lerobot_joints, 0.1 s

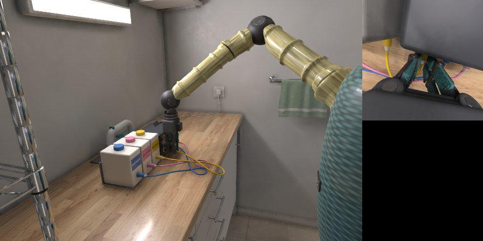R joints 132 35 25 101 -57 -52 31, 764 -306 58, 3 0 -100, 7 -100 0, 14. Torso joints 652. Base. Camera 276 607 502, 41 -87 -29, -91 -42 -5
{"j1.pos": 132.4, "j2.pos": 35.0, "j3.pos": 25.5, "j4.pos": 101.0, "j5.pos": -57.2, "j6.pos": -52.0, "j7.pos": 31.0, "grip.pos": 13, "t1.pos": 652.1, "forward.pos": 0.0, "left.pos": 0.0, "turn_left.pos": 0.0}

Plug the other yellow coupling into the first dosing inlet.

{"j1.pos": 131.7, "j2.pos": 34.4, "j3.pos": 25.9, "j4.pos": 99.6, "j5.pos": -56.7, "j6.pos": -52.2, "j7.pos": 30.4, "grip.pos": 0, "t1.pos": 652.0, "forward.pos": 0.0, "left.pos": 0.0, "turn_left.pos": 0.0}
